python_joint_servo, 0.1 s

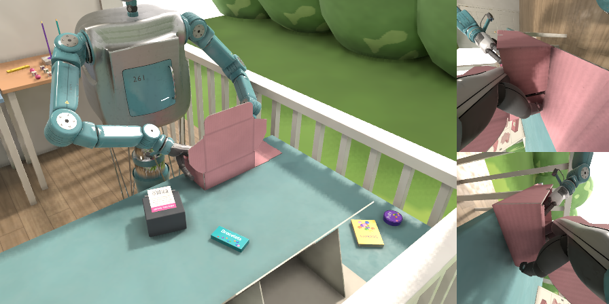R joints 65 30 -107 108 -8 -35 23, 429 10 806, 67 9 -74, -6 100 7, 39, tips 15 20 124, 22 74 125, 5 74 125. L joints -2 45 -20 106 75 -33 -104, 430 240 778, 70 -2 -72, 3 100 0, 0, tips 15 -36 124, 21 -49 125, 4 -51 124. Torso joints 318. Base. Camera 1408 -536 1628, -69 48 -55, 58 81 -2
right.servo_j([1.134, 0.519, -1.874, 1.883, -0.148, -0.612, 0.401])
right.gripper.move(0.039)
right.move_thumb(0.015, 0.020, 0.124)
right.move_index(0.022, 0.074, 0.125)
right.move_middle(0.005, 0.074, 0.125)
left.servo_j([-0.029, 0.792, -0.343, 1.852, 1.315, -0.580, -1.824])
left.gripper.move(0.000)
left.move_thumb(0.015, -0.036, 0.124)
left.move_index(0.021, -0.049, 0.125)
left.move_middle(0.004, -0.051, 0.124)
torso.move(0.318)
base.move(0.000, 0.000, 0.000)

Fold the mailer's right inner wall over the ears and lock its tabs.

right.servo_j([1.135, 0.520, -1.874, 1.882, -0.146, -0.610, 0.401])
right.gripper.move(0.037)
right.move_thumb(0.015, 0.021, 0.124)
right.move_index(0.022, 0.070, 0.125)
right.move_middle(0.004, 0.073, 0.125)
left.servo_j([-0.030, 0.785, -0.348, 1.842, 1.322, -0.572, -1.844])
left.move_thumb(0.016, -0.047, 0.121)
left.move_index(0.021, -0.043, 0.123)
